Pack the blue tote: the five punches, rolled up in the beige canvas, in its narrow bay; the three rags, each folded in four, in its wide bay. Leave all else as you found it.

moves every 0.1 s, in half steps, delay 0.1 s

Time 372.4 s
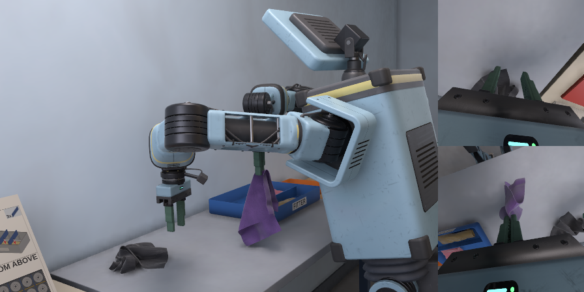C508 R526580610500600500436500423002e567526675 L464607569500600500457500410045e481530498

R464544531 L515500509500506500500
R459544535 L517500509500506500500
R457546536 L519502511500506500500
R455546540 L517502512500506500500
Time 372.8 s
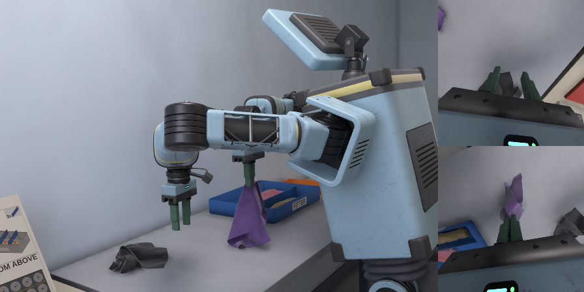C508 R518590617501600500436500423002e566533676 L468607571500600500454499411045e481529499

R452546543 L516500510502506499500e499492508
R451546544 L519500511502506499500
R451546544 L520500512500506500500
R452546543 L520504512500506500500
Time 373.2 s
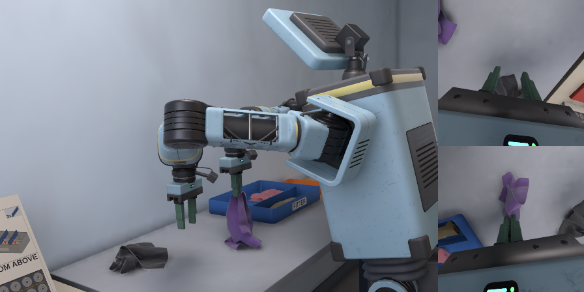C508 R507600626501600500436500423002e566539675 L472607574500600500450500414045e480528501

R454542542 L518502514500506500500
R455540540 L521500514500506500500
R457542539 L522500515500504500500
R457540539 L521502517500504500500
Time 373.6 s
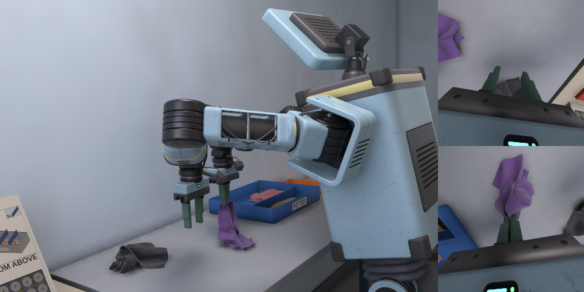C508 R497610635501600499436500423002e564545673 L476607577500600500446500416045e479528504

R460540539 L522502515500506500500
R460540539 L522502515500506500500
R460540537 L524502517500506500500
R460538537 L524504517500506500500
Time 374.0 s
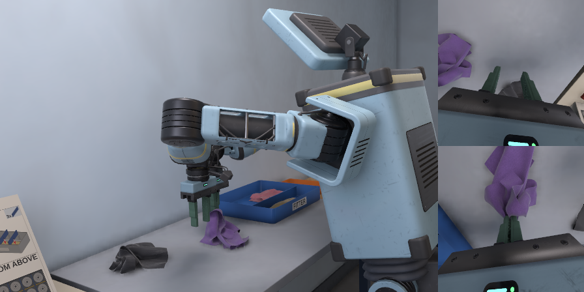C508 R488618644500600499436500423002e561551667 L481608581499600500443500418045e479528508

R460536537 L521504517500506500500
R466532532 L513502510
R473524524
R486514514 L500498500
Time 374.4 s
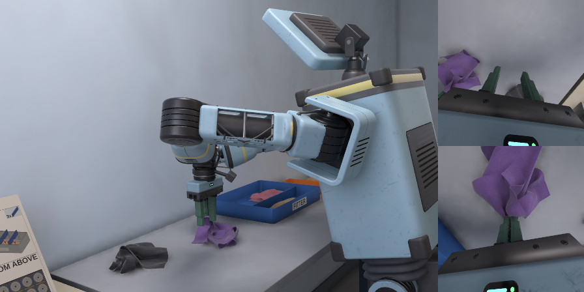C508 R481626652500600499436500423002e557556655 L484608583499600500440499420045e478527512

R494504505
hold
R500500500
hold
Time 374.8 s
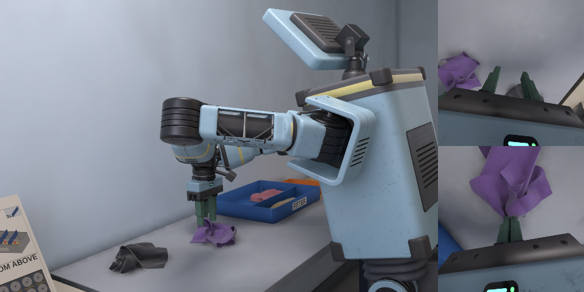C508 R479627653500600500436500423002e555558646 L484608583499600500440500420045e478527512

hold
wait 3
R501500502
hold
hold
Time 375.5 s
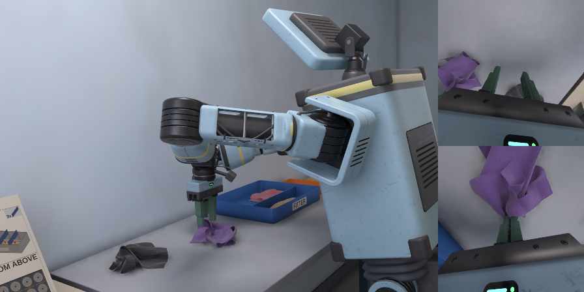C508 R479627653500600500436500423002e555558647 L484608583499600500440500420045e478527512

hold
hold
R500500500500498500510
R500500500500498500517
R502500499
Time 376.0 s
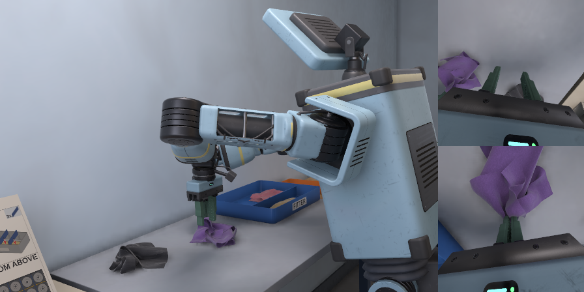C508 R479627653500600500437500422011e555558648 L484608583499600500440500420045e478527512

R502500499500500500512
hold
R502498499500500500505
R504492499
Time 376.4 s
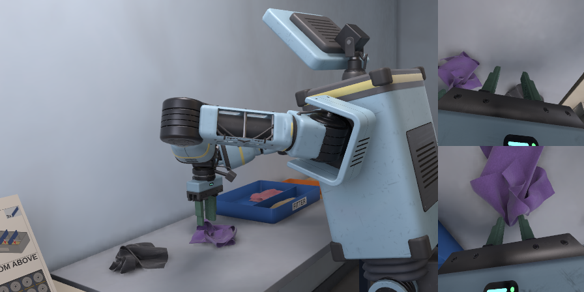C508 R480627653500600500437500422035e555558649 L484608583499600500440500420045e478527512

R510484503500500500504
R515470503
R519456505500500500504
R522446505
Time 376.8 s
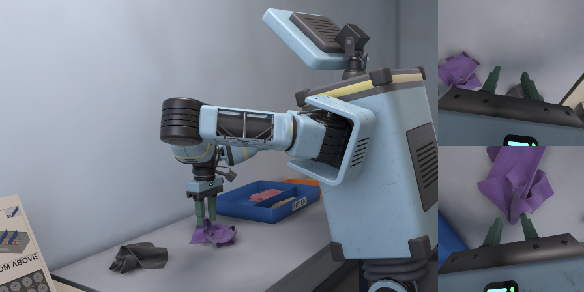C508 R482622653500600500437500422043e557555657 L484608583499600500440500420045e478527512

R523444507
R517466505
R506488501
hold
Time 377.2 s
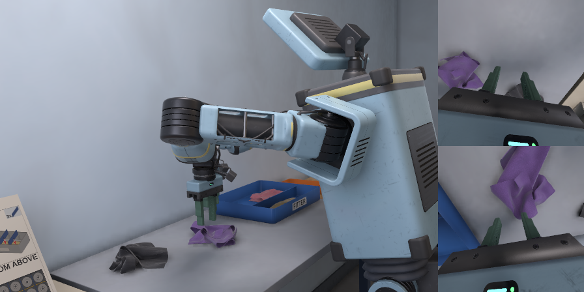C508 R486613654500600500437500422043e561549667 L484608583499600500440500420045e478527512

hold
hold
hold
R523494507500504500500 L487502516500492500500e498494517
R545488515500506500500 L475504530500486497500e495494532
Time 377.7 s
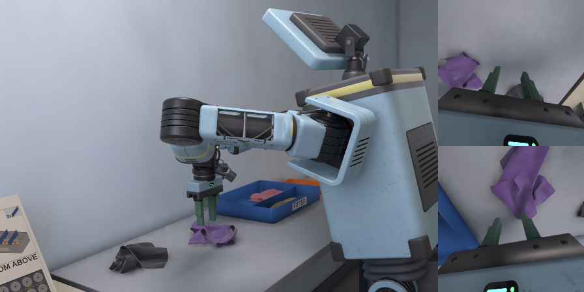C508 R486613654500600500437500422043e561549667 L484608583499600500440500420045e478527512

R555484521500508500500 L473506539500482497500
R553488519500508500500 L474508541500482500500
R548484516500508500500 L474508541501482502500
R549490510499506498500 L475512543500482500500
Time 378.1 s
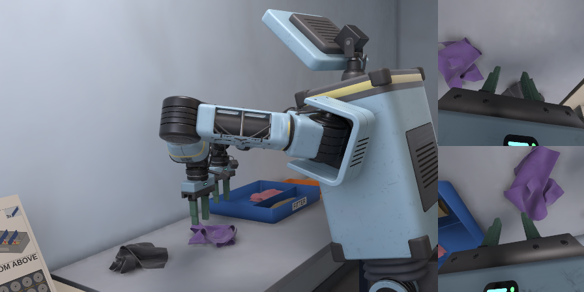C508 R496610658499600500433500426043e569546681 L479609591500600500450500413045e476527519

R547494508500506497500 L476514547500482500500
R543494509502508499500 L478516550500484500500
R542498508500506500500 L481520556500484500500
R541500506499504498500 L484524561500484500500
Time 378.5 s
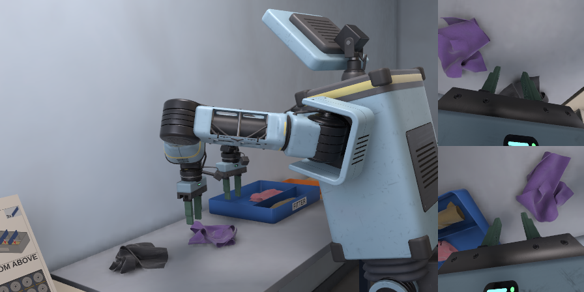C508 R507608659500600501429501430043e577544689 L473612601500600500462500407045e476529530

R539500505499504498500 L488526566501484502500
R538500503 L489530567501484502500e510518571
R537500502500502500500 L495532571500484500500
R537500502500504500500 L495536575500484500500
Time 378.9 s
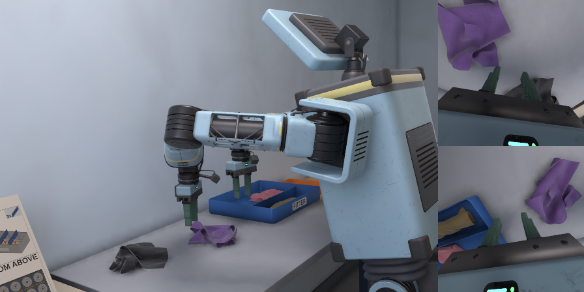C508 R515608660500600500427500431043e583544694 L470618615500600500474500403045e477534545

R536502500 L498540578500484500500
R529500498500504500500 L498536575503484500500
R518500496 L500524548
hold
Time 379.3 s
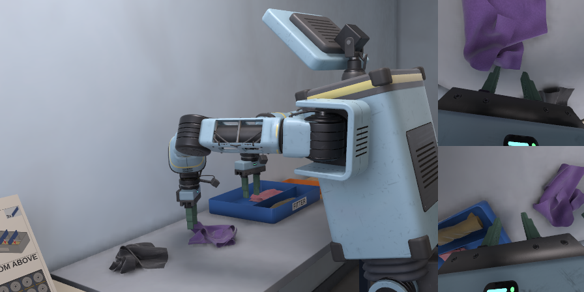C508 R523608660500600500425500434043e589543698 L469626632501600500486500401045e482542562

hold
L499500498500500500500
hold
R501500502
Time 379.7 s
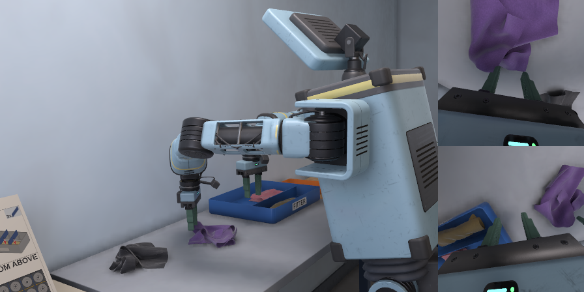C508 R523608660500600501425500434043e589543698 L469627633500600500487500401045e483543564

L500502500
L496512495
L495526491
L494532489
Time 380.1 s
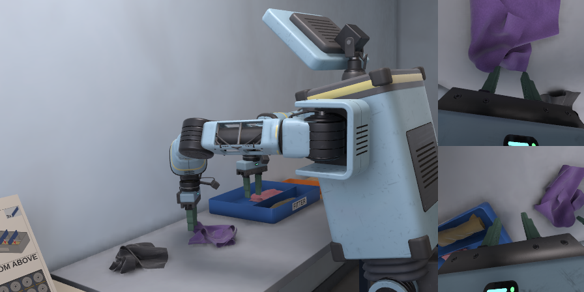C508 R524608660500600500425500434043e589543698 L469628633500600500487500401045e483544564

L494534489
L494532489498500501500
L495530491
L498518497
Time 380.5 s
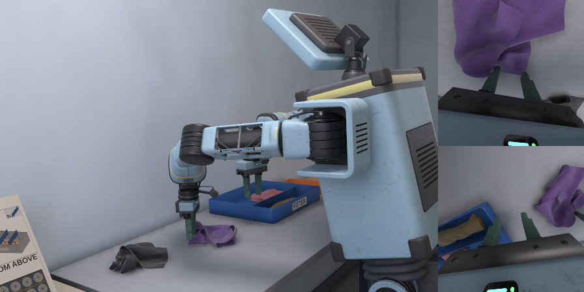C508 R523608660500600500425500434043e589543698 L468635631500600500487500401045e483548563

L499506498
L500500500501500502497
L500500500501500502496
hold
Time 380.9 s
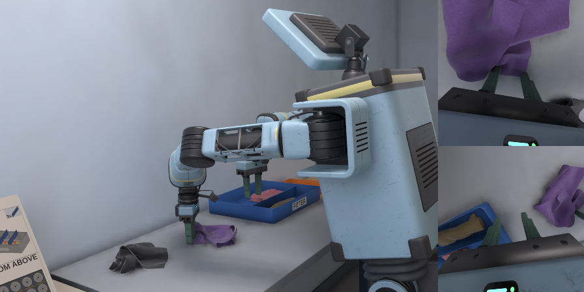C508 R523608660500600500425500434043e589543698 L468638630500600500487500401043e483549563

L500500500500500500503
L500500500
hold
hold
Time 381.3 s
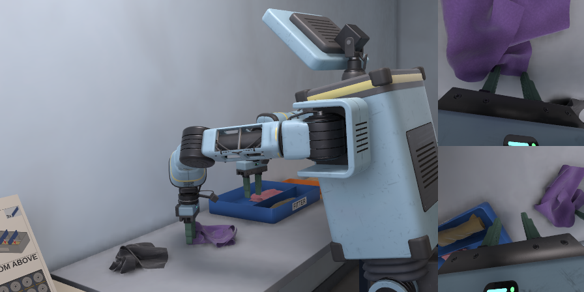C508 R523608660500600500425500434043e589543698 L468638630499600500487500401044e483549563

hold
L500502500
L500504500
L500506500
L500508500
hold
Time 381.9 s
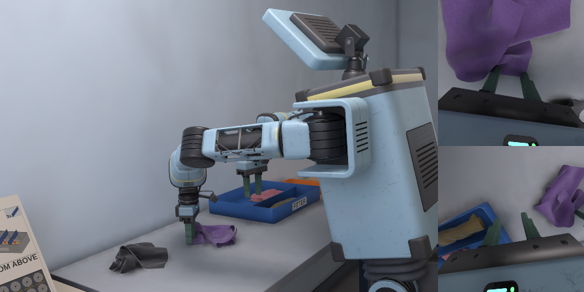C508 R524608660500600500425500434043e589543698 L467638630499600500487500401044e483550563

hold
hold
hold
L501508502500500500490
L501506507
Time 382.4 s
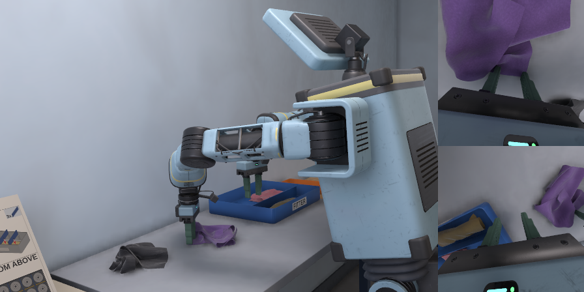C508 R524608660500600500425500434043e589543698 L468638630499600500487500401044e483550563

L502506509500500500490
L502506509500500500490
L502508509500500500490
L502508506500500500490
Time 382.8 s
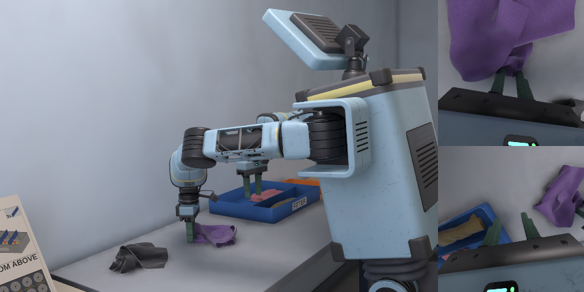C508 R524608660500600500425500434043e589543698 L468638632499600500487500401024e484550565

R498500501 L501506504500500500491
L501508502500500500493
L501508502500500500494
L502508499500500500495
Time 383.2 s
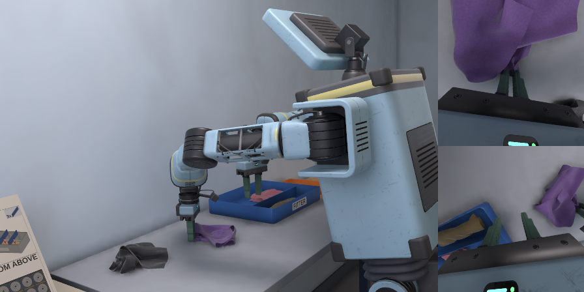C508 R523608660500600500425500434043e589543698 L468638633499600500487500401010e484551566

L502508499
hold
hold
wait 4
L502490499
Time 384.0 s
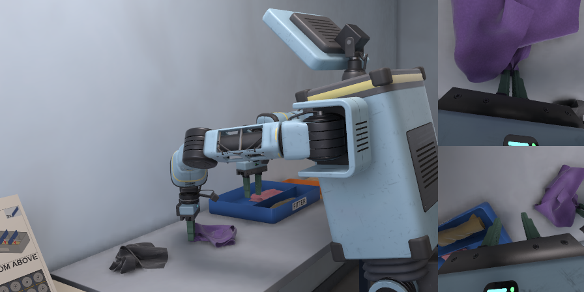C508 R523608660500600500425500434043e589543698 L468638633499600500487500401008e484550566

L500478497499502498500
L501470494
L499456493
L499442488499500498500
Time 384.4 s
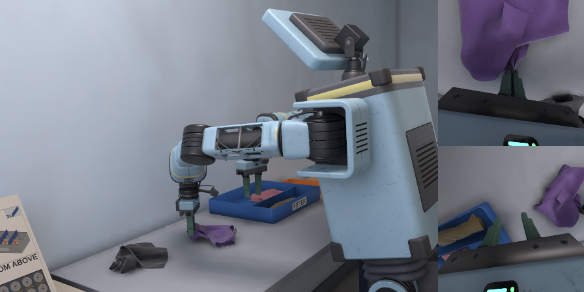C508 R523608660500600500425500434043e589543698 L468633633500600500486500401003e483548565

L498434484
L497424480
L497418477
L500416477
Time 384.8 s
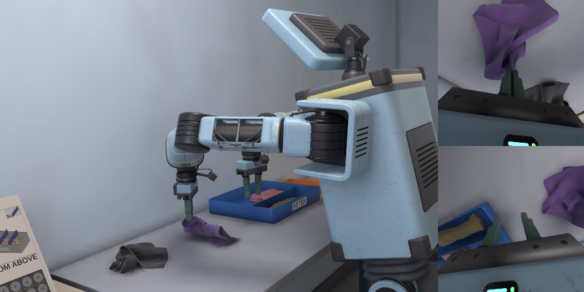C508 R523608660500600500425500434043e589543698 L467617629500600500486500401003e481539559

L505418478e495448468
L511426481500506500500e499452473
L515432483500512500500e500460474
L516434482499514498500e500464474
